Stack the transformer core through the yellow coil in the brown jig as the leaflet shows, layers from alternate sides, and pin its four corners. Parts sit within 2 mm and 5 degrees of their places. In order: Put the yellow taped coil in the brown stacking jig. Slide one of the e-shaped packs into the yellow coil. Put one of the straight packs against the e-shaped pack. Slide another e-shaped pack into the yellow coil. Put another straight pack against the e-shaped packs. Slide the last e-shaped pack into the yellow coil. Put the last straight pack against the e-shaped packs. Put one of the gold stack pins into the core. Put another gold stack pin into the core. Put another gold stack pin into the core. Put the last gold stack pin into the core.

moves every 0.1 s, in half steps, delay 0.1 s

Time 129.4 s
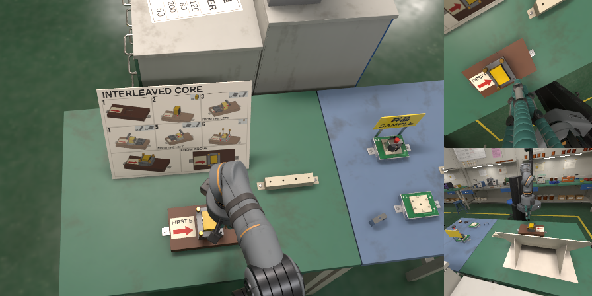C564 R516792338504600499592497538010e532703285

R494510496
hold
hold
hold
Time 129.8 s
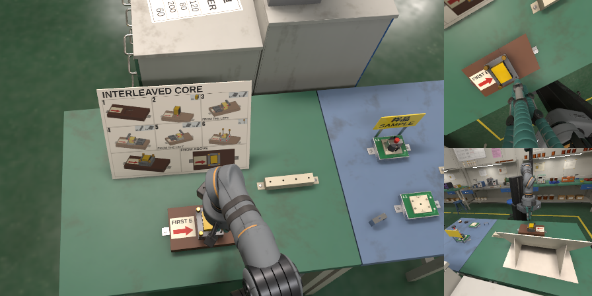C564 R514794337503600499592497538010e531703284

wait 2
R498502500
R498504502
R498504502
R498506502
R498510502
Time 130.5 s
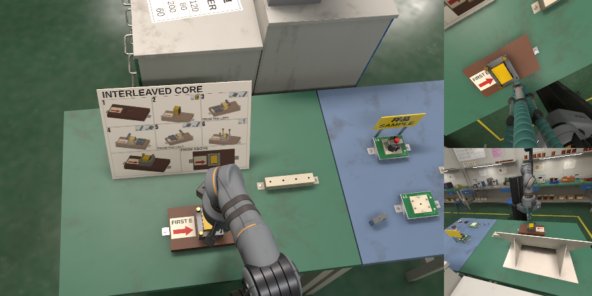C564 R514795338503600499592497538010e531703285

R498510500
R500510500
R502510498502500502500
R502510500
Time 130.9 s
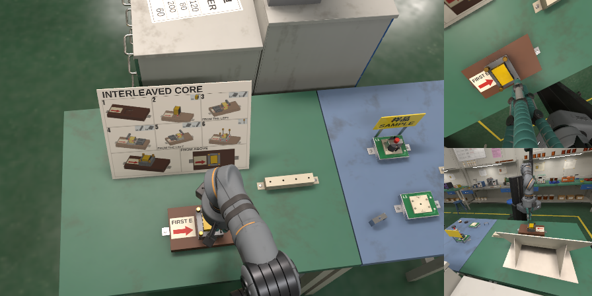C564 R514797338503600499592497538010e531703286

R500510500502500502500
R500512500
R500512500500500502500
R500512500
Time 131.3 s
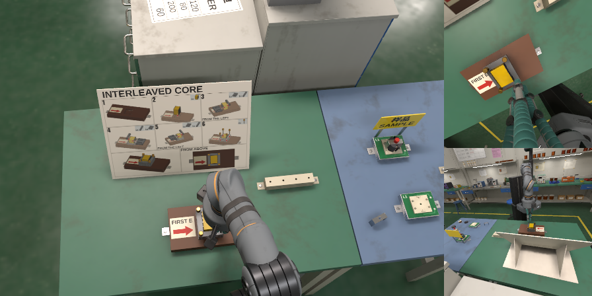C564 R514799338502600501592498538010e531703285

R500510500502500502500
R500510500
R498512500
R498512502
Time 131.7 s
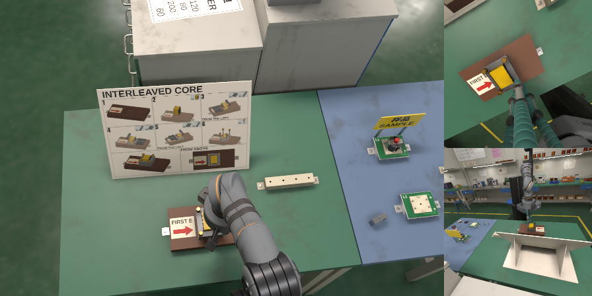C564 R514802337501600501592499538010e531703285

R498512502
R500512502
R500512500
R500510500
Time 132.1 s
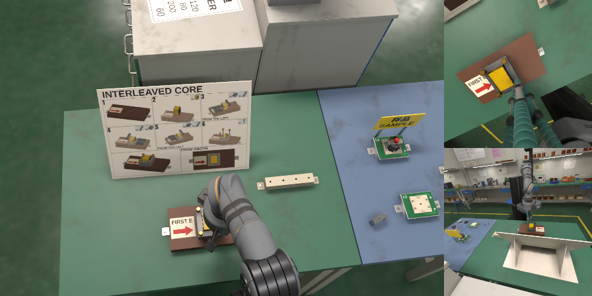C564 R514804337501600501592499538010e531703287

R498508500
R500506500
R500504500
hold
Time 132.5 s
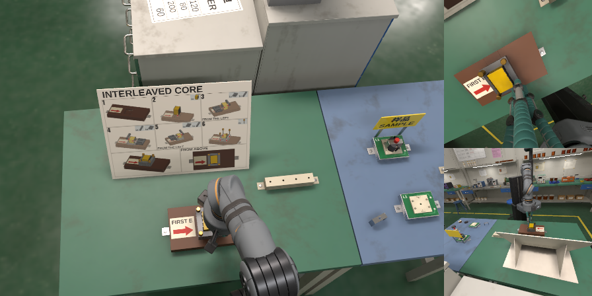C564 R514806337501600501592499538010e530703287

hold
R500500500500498500513
hold
hold
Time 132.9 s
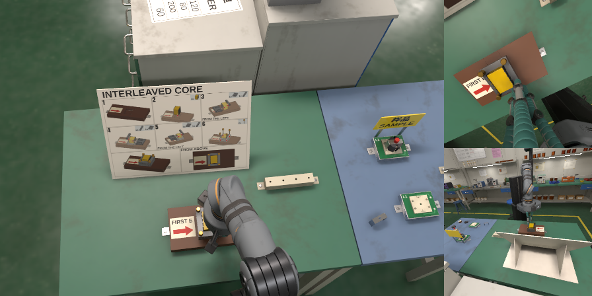C564 R514806337501600501592499539012e530703287

hold
hold
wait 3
R500494500
R500486500
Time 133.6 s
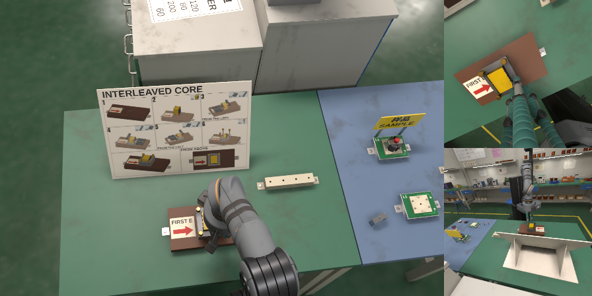C564 R514806337501600501592499539023e530703287

R500472500500502500500
R500462500502502502500
R500454500506500504500
R500452498510500503500
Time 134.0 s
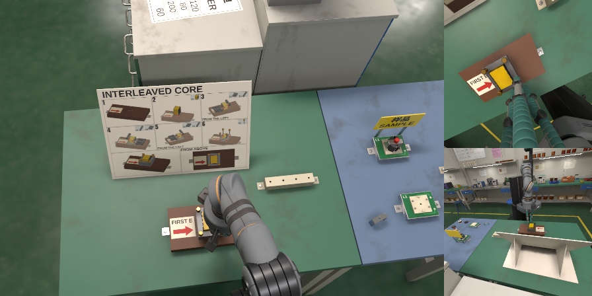C564 R514801337500600502592499538023e532703284

R500468498e500502468
R500488500502500502500e477500484
Re465500490
Re465500492
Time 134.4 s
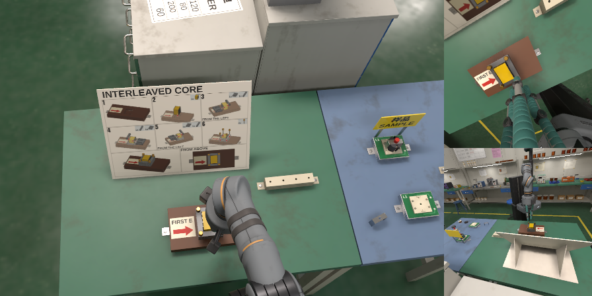C564 R514794337498600507592499538023e531703277

Re466500494
R500500500500500498500e466498494
Re466500496
Re466500496
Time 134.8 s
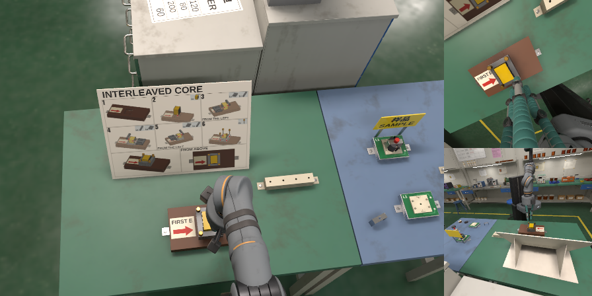C564 R514794337497600507592500538023e524703276

Re468500496
Re470500496
Re472500498
Re474500498
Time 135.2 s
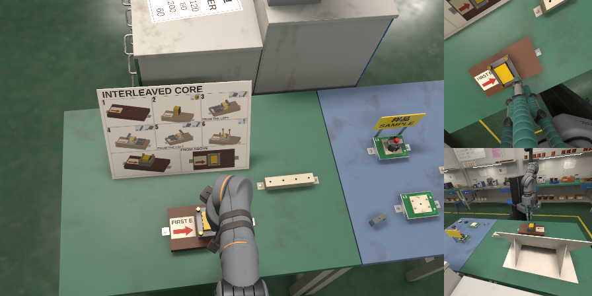C564 R514794337498600507592500538023e517703275

Re476502498
hold
Re480502499
hold
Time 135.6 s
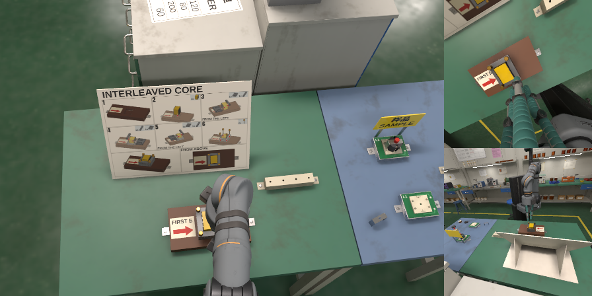C564 R514794337498600507592500538023e513704275

Re482506499
hold
Re488508497
hold
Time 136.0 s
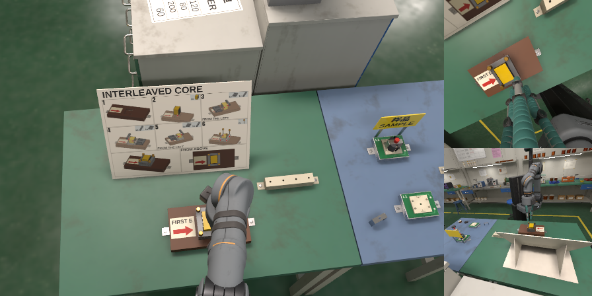C564 R514794337498600507592500538023e509704276

Re492510497
R500498500502500498540
R500478496508500501540
R502454498519500507540
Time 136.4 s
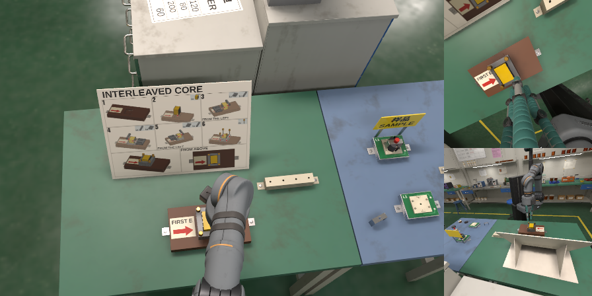C564 R514794337498600507592499538024e508706275

R504444496525500510540
R502448494525500510540
R500460498517500507533
R500474500510500505500
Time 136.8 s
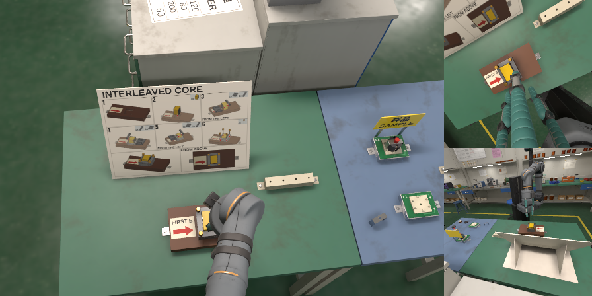C564 R514783336492597523592499538056e507704262

R500488500
hold
R500500502500500500500
hold
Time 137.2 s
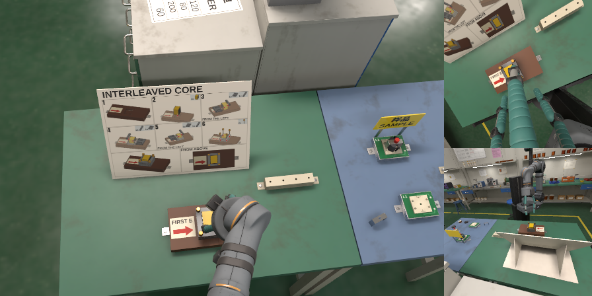C564 R514780336490595528593499538080e506703259

hold
hold
hold
hold
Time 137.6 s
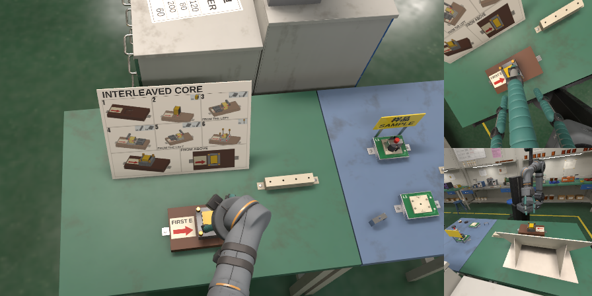C564 R514780336489595528593499538080e506703259

hold
hold
hold
hold
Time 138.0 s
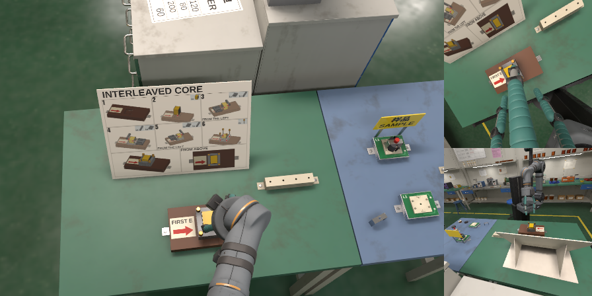C564 R514780336489595528593499538080e506703259

done
